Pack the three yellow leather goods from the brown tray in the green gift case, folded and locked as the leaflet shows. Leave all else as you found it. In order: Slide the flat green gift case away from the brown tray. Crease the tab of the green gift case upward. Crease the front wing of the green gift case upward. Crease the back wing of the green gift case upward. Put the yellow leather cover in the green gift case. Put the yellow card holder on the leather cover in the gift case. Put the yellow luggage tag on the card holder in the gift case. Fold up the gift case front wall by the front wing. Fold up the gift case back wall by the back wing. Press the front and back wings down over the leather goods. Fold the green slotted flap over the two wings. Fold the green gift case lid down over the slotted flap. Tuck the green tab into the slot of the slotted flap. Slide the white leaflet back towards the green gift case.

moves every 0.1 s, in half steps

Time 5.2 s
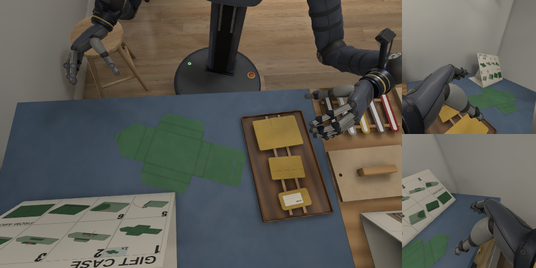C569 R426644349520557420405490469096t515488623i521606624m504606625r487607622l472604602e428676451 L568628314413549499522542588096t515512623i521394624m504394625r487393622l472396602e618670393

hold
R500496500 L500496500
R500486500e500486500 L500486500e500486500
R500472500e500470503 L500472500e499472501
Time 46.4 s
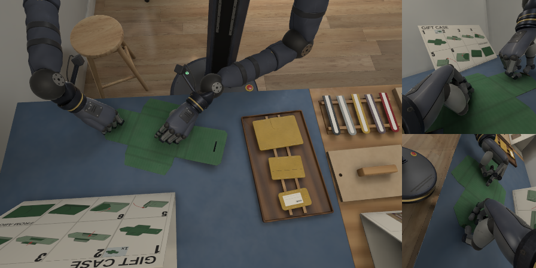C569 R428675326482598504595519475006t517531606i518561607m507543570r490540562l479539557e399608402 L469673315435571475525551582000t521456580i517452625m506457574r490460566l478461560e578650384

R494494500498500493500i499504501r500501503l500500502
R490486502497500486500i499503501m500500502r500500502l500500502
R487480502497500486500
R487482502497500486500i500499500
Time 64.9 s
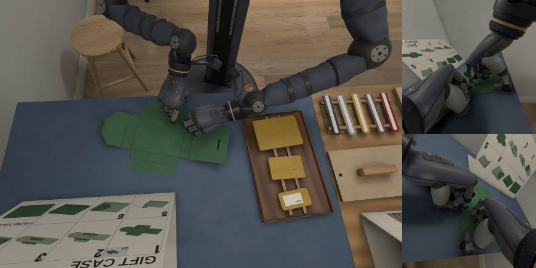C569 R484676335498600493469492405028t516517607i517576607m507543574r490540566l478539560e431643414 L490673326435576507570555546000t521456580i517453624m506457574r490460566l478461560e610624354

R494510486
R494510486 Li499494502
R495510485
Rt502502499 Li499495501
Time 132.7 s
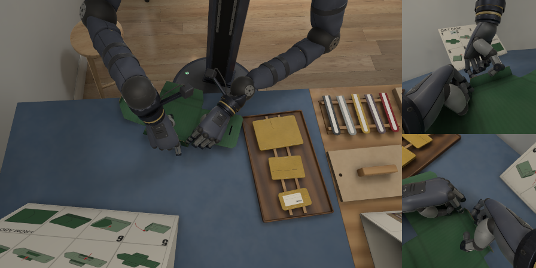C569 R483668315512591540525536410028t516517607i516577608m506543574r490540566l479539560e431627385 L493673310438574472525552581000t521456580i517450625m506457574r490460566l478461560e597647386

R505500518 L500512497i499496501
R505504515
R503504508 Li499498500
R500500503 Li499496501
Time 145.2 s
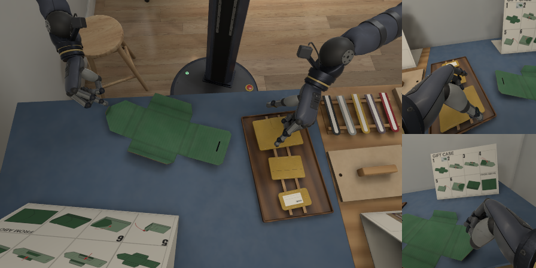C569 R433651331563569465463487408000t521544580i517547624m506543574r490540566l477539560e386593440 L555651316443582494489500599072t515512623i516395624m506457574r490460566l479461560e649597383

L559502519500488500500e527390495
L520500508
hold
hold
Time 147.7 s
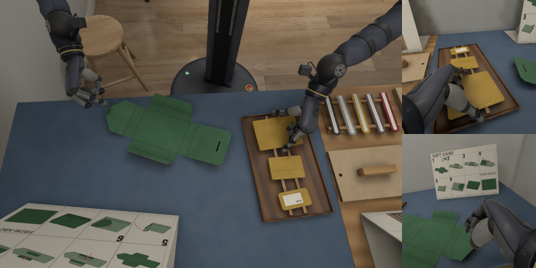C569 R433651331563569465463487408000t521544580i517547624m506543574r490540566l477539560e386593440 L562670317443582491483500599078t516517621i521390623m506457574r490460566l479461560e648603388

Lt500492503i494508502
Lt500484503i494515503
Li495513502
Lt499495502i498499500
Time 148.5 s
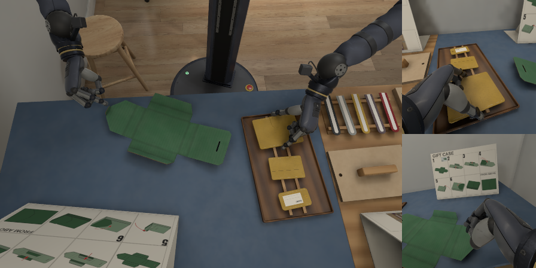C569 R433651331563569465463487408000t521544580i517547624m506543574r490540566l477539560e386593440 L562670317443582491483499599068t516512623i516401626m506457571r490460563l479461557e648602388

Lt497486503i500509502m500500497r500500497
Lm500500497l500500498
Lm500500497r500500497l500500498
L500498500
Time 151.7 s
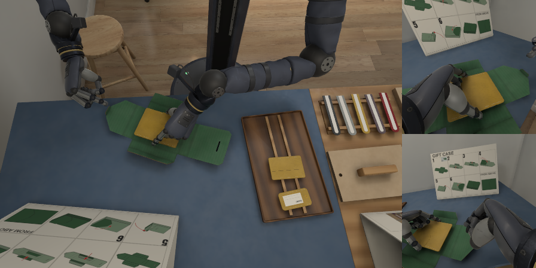C569 R433651331563569465463487408000t521544580i517547624m506543574r490540566l477539560e386593440 L472670320446582519533500595067t514510623i516400626m506456563r490458556l478458551e583638358

L500516500
hold
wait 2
Lt500495501i500505501
Lt501500500i500501500
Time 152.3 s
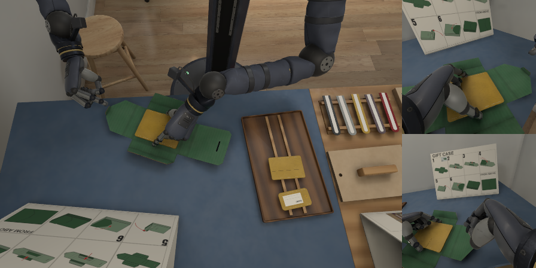C569 R433651331563569465463487408000t521544580i517547624m506543574r490540566l477539560e386593440 L472672320446582519532500595067t514510623i516400625m506456563r490458556l478458551e583639359

L500498500t500501500i500499500
Lt500502500i500497500
Lt500503499i500497499
Li500497499m500501504r500500503l501502503
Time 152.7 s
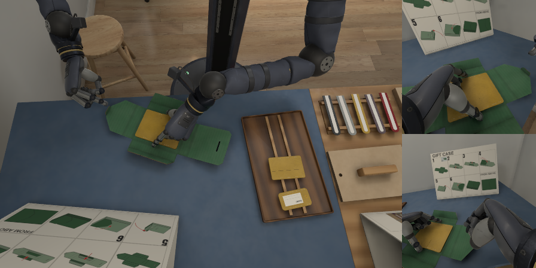C569 R433651331563569465463487408000t521544580i517547624m506543574r490540566l477539560e386593440 L472672320446582519532500595071t514513623i516398625m506456563r490458556l478458551e583639359

Lt501501500i500497499m500500506r500501504l500501503
Lt501499501m500500506r500502508l501502506
Lm500500506l500501503
Lm500501505
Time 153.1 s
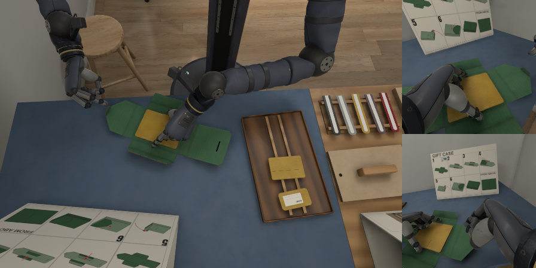C569 R433651331563569465463487408000t521544580i517547624m506543574r490540566l477539560e386593440 L472672320446582519532500595072t515513623i516395624m506456570r490460563l478460556e583639359

Lr500500502l500500502
L501498501m500500502r500500502
L501482501
L500452500l500500502e503486481
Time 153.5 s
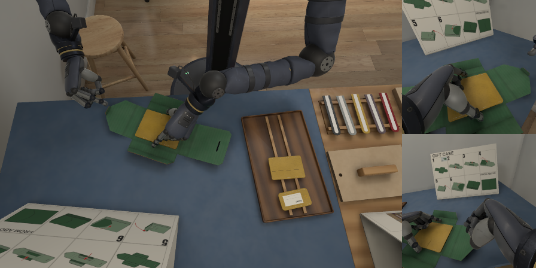C569 R433651331563569465463487408000t521544580i517547624m506543574r490540566l477539560e386593440 L472670320446582519532500595072t515513623i516395624m506457574r490460566l478460558e583639359

L508430497
L522424493500498500500
L550440484500494500500l501501501
L585466475500490500500
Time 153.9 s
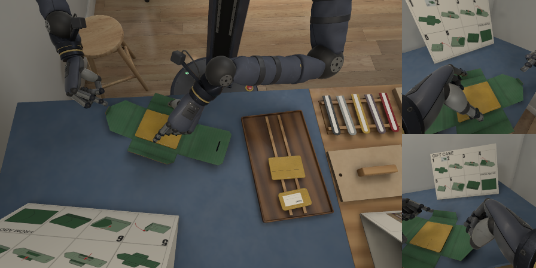C569 R433651331563569465463487408000t521544580i517547624m506543574r490540566l477539560e386593440 L477655318445582517530500595072t515513623i516395624m506456574r490460566l478461559e588635355

L609486467500488500500e594478510
L616494465501486501500e600470515
L617496464501486501500e597466521
L616498465500486500500e593462526
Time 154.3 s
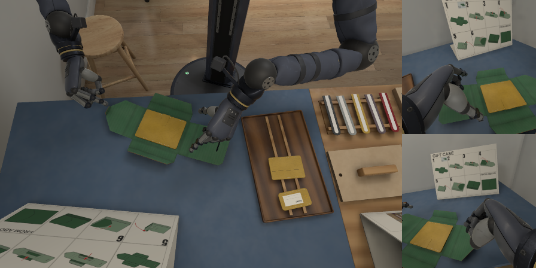C569 R433651331563569465463487408000t521544580i517547624m506543574r490540566l477539560e386593440 L502653310443582511520500598072t515513623i516395624m506456574r490460566l479461560e609629358

L616498465500486500500
L616498465500486500500
L616498465500486500500
L616498465500486500500
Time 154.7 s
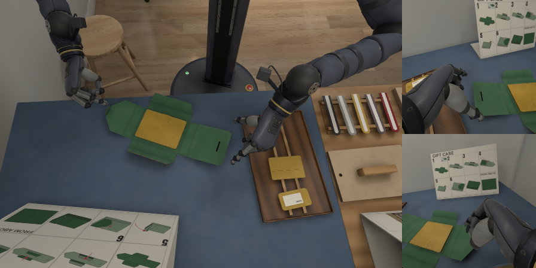C569 R433651331563569465463487408000t521544580i517547624m506543574r490540566l477539560e386593440 L528653302442581505509500600072t515513623i516395624m506456574r490460566l479461560e628618365

L617498464501486499500
L617498464501486499500e562426524
L614498464500486500500e555424523
L616498465500486500500
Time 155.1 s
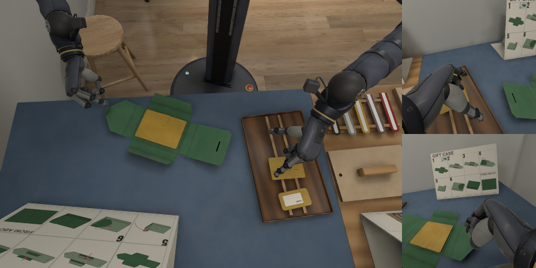C569 R433651331563569465463487408000t521544580i517547624m506543574r490540566l477539560e386593440 L554652294442582499498499600072t515513623i516395624m506456574r490460566l479461560e642602371

L589498473500488500500
L542498487
hold
hold
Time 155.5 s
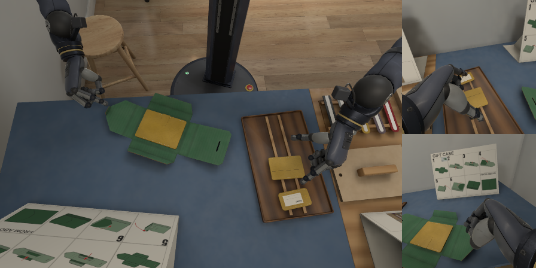C569 R433651331563569465463487408000t521544580i517547624m506543574r490540566l477539560e386593440 L566652290442582496493500600072t515513623i516395624m506456574r490460566l479461560e646595374

hold
hold
hold
hold
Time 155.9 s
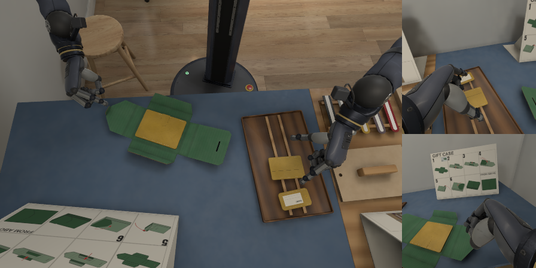C569 R433651331563569465463487408000t521544580i517547624m506543574r490540566l477539560e386593440 L566652290442582496493499600072t515513623i516395624m506456574r490460566l479461560e646595374

hold
hold
L500536500t500490502i500508502
L501568499500498500500i500510502
L501572499t500491501i500505501
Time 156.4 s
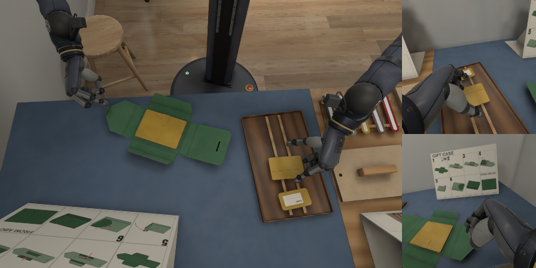C569 R433651331563569465463487408000t521544580i517547624m506543574r490540566l477539560e386593440 L566661290442582496492499600058t515504625i516407627m506456574r490460566l479461560e644600374

L500558497t500495500
L500546500t500498500
L499534501
L499518501
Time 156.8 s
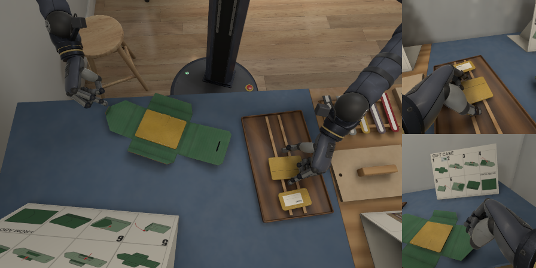C569 R433651331563569465463487408000t521544580i517547624m506543574r490540566l477539560e386593440 L566670290442582496492499600055t515501625i516407627m506456574r490460566l479461560e642606374

hold
Lt500499500i500493498
L500500500t500487501i500504501m500500499r500499499l500500499
Lt499500500i500496498m500500501r500499500
Lt500502499
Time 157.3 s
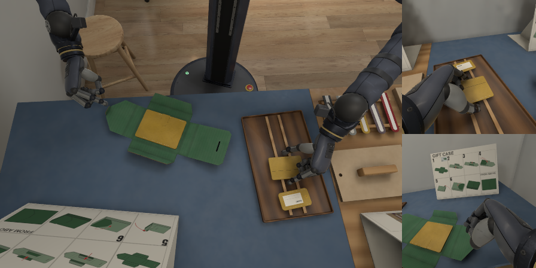C569 R433651331563569465463487408000t521544580i517547624m506543574r490540566l477539560e386593440 L566671290442582496492499600047t515495625i516408628m506456574r490460566l479461559e641607374

Lt500507499i499494498m500500501r500500501
Li499496498l500500501
Lt500501500
Lt500493500i500503498
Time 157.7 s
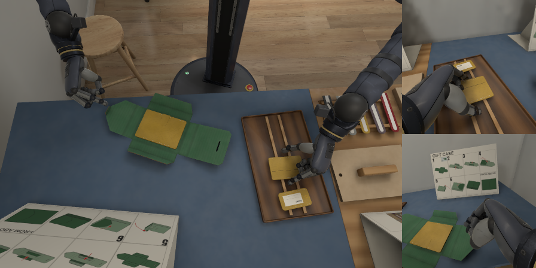C569 R433651331563569465463487408000t521544580i517547624m506543574r490540566l477539560e386593440 L566671290442582496492499600054t515501624i515407627m506457575r490460567l479461560e641607374

Lt500487500i500491498
Lt500488500
Lt500494500i500502500m500500498r500500498l500500499
Lt500497500i500511501m500500497r500500497l501500497
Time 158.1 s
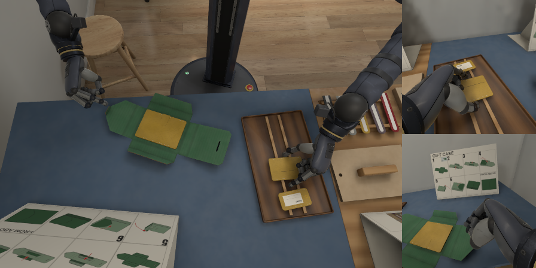C569 R433651331563569465463487408000t521544580i517547624m506543574r490540566l477539560e386593440 L566671290442582496492499600044t515489624i515405626m506456574r490459566l479461559e641607374

Lt500497500i500505500m501500500r499500500l500499500
Li500507499m500500501r500500501l500500501
Lt500499500i500497499
Lt500495500i500503501m500500499r500500499l500500499
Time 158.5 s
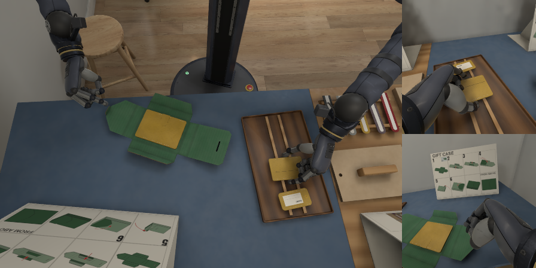C569 R433651331563569465463487408000t521544580i517547624m506543574r490540566l477539560e386593440 L566671290442582496492499600041t515488624i515408626m506456574r490459566l479461560e641607374

Lt500493500m500500497r500500497l501500497
Lt500493500i500506501
Lm500500497r500500497l501499497
Li501506500m500500497r500500497
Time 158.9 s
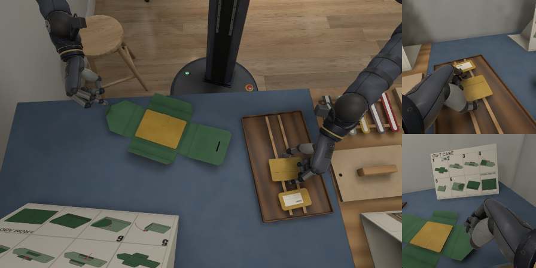C569 R433651331563569465463487408000t521544580i517547624m506543574r490540566l477539560e386593440 L566671290442582496492499600038t515486625i515409626m506456570r490460562l479460556e641607374

Lm500500497l500500498
Lm500500497r500500497l500500498
L500486500m500500497l500500498
L500460500
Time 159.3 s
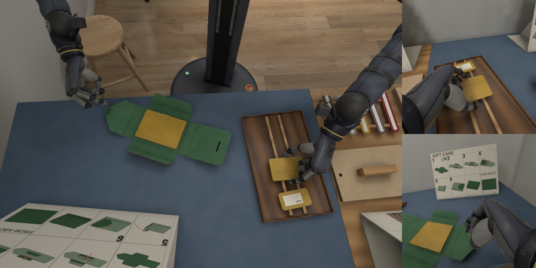C569 R433651331563569465463487408000t521544580i517547624m506543574r490540566l477539560e386593440 L566668290442582496492499600038t515486625i515409626m506456566r490460559l479460554e642606374

L492438503t501494499m500499498r500499498l500499499
L472432510500504500500
L443444518500510500500
L408468527500514500500i500506500m500500499r499499499l500499499e475530477
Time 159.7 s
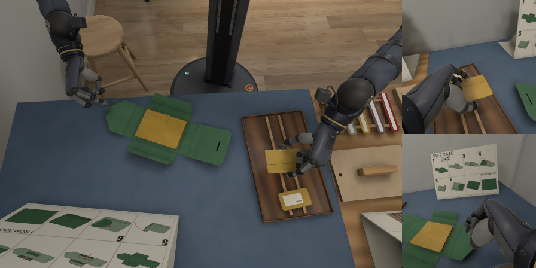C569 R433651331563569465463487408000t521544580i517547624m506543574r490540566l477539560e386593440 L557656293442582498497500600038t515486624i515409626m506455565r490459558l478459553e643602373

L385488533500516500500e458554472
L381494535500516500500e446562470
L381496535500518500500
L381494538500518500500
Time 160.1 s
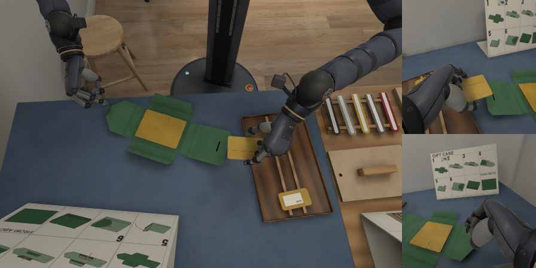C569 R433651331563569465463487408000t521544580i517547624m506543574r490540566l477539560e386593440 L530654301443582506510500600038t515486624i515409625m506456564r490458557l478458552e631615366

L381494538500516500500
L380494537499516501500
L380496537499518501500
L380496537500518500500e409532466
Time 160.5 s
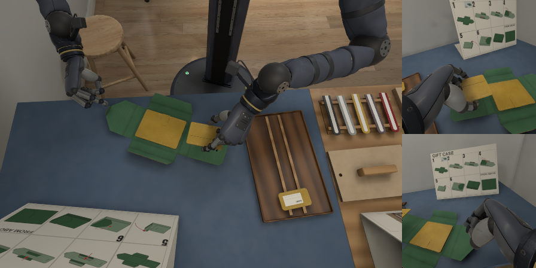C569 R433651331563569465463487408000t521544580i517547624m506543574r490540566l477539560e386593440 L503653309444582513523500597038t515486624i515409625m506456564r490458557l478458552e613627359

L384498535500516500500e408526467
L388504533500514500500e407524477
L401520531500510500500e415524490
L421540528500506500500
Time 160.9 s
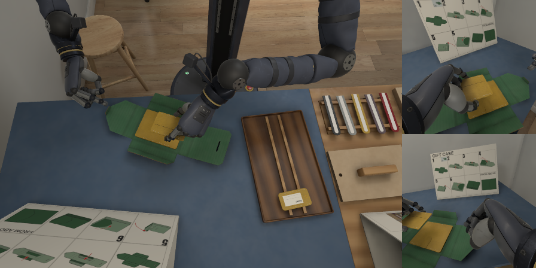C569 R433651331563569465463487408000t521544580i517547624m506543574r490540566l477539560e386593440 L480656317446582519532500595038t515486624i515409625m506456564r490458557l478458552e593633354

L447546519
L478526509
L496504502499500501500
hold
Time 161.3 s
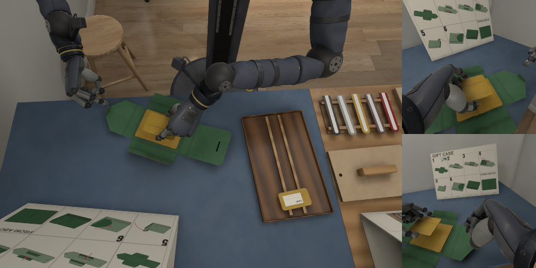C569 R433651331563569465463487408000t521544580i517547624m506543574r490540566l477539560e386593440 L475661319446582519533500594038t515486624i515409625m506456564r490458557l478458552e586636356

hold
L501500499
hold
hold
L503500500
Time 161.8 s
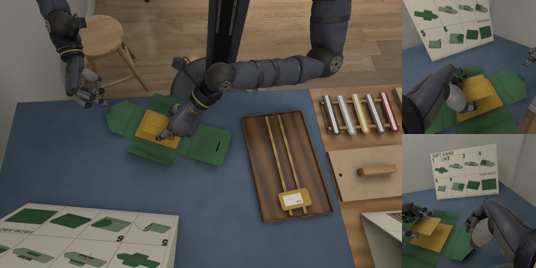C569 R433651331563569465463487408000t521544580i517547624m506543574r490540566l477539560e386593440 L475661318446582519533500595038t515486624i515409625m506456564r490458557l478458552e586636356

hold
L501500499
hold
L500502500
L500520500
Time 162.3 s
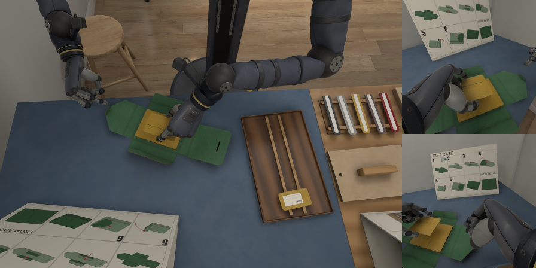C569 R433651331563569465463487408000t521544580i517547624m506543574r490540566l477539560e386593440 L475662318445582519533500595038t515486624i515409625m506456564r490458557l478458552e587636356

L500538500
L501540501
L501532501
L499518501
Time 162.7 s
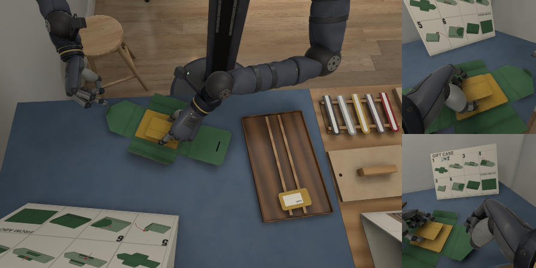C569 R433651331563569465463487408000t521544580i517547624m506543574r490540566l477539560e386593440 L476670318446582519533500595038t516486624i515409625m506456564r490458557l478458552e587638358

hold
hold
Lt500496500i499505501
Lt500498500i500502500
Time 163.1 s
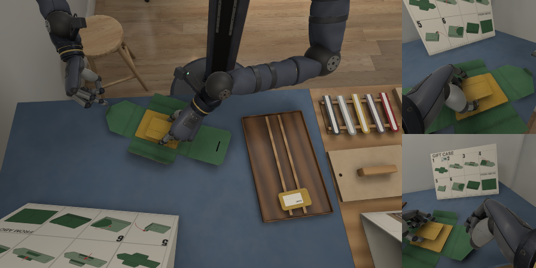C569 R433651331563569465463487408000t521544580i517547624m506543574r490540566l477539560e386593440 L475670318446582519533500595039t516486624i515408626m506456564r490458557l478458552e586638359

L500500500t500501500i500499500
Lt500502500i501498500
Lt500504500i501497500
Lt499505500i500496500
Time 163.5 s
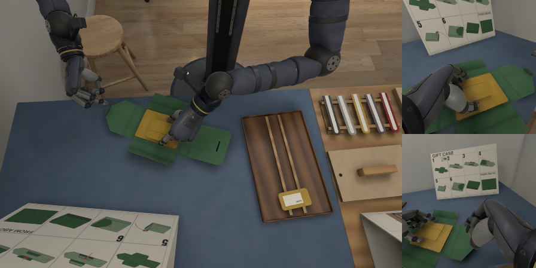C569 R433651331563569465463487408000t521544580i517547624m506543574r490540566l477539560e386593440 L475670318446582519533500595042t516488624i516406625m506456564r490458557l478458552e586638359

Lt499514500i500496500m500501504r500500502l501502502
Lt499516500i500499500m500500506r501503504l500501503
Lt499515499i500503500m500500506r500501506l500500504
Lt499506499m500500506r500500504l500500503
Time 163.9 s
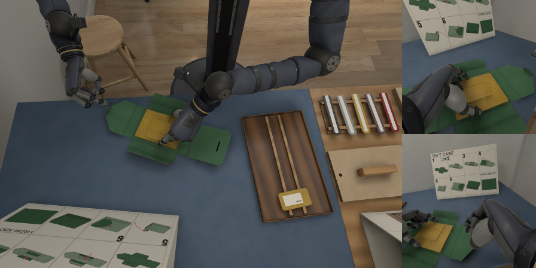C569 R433651331563569465463487408000t521544580i517547624m506543574r490540566l477539560e386593440 L475670318446582519533500595059t515504624i515405625m506456570r490460562l478459556e586638359

Lt500499500r500499503l500500503
Lt500496501r500500502
L500494500m500500501r500500502
L500468500t500498500m500500501r500500502l500500501
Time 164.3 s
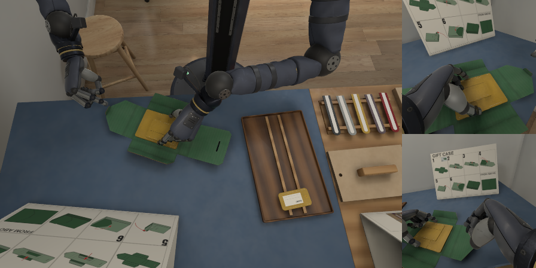C569 R433651331563569465463487408000t521544580i517547624m506543574r490540566l477539560e386593440 L475669318446582519533500595055t515501625i515406625m506456574r490459565l478460558e586638359

L504440498
L525430488500496500500l501501501e520478475
L548434474500492500500l501501501
L577458460500488500500
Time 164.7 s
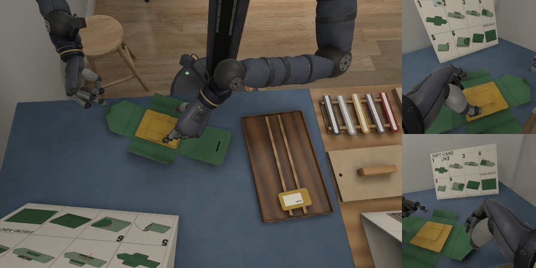C569 R433651331563569465463487408000t521544580i517547624m506543574r490540566l477539560e386593440 L483654314445582516528501596055t515501624i515406625m506456574r490459566l479460559e591634354

L601482446500484500500
L612496443503482500500
L613498441501482501500e584466512
L611498441500482500500
